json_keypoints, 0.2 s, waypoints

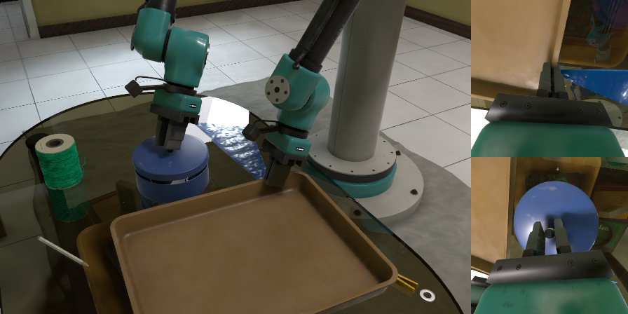R 790 -57 101, 46 9 -88, -4 -99 -12, 20. L 680 138 36, 40 -4 -92, -44 -88 -16, 3. Camera 1299 557 592, -63 -54 -56, -65 76 0
{"right": {"points": [734.4, -67.3, 207.2, 790.9, -37.3, 103.8, 789.4, -76.8, 99.2]}, "left": {"points": [631.6, 142.8, 146.2, 674.5, 128.3, 34.5, 684.5, 148.4, 38.1]}}

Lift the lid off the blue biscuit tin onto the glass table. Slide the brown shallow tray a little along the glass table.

{"right": {"points": [735.1, -66.9, 224.9, 791.1, -46.6, 120.2, 790.4, -66.7, 117.9]}, "left": {"points": [631.7, 142.1, 146.3, 675.2, 129.3, 34.7, 684.3, 147.4, 38.0]}}
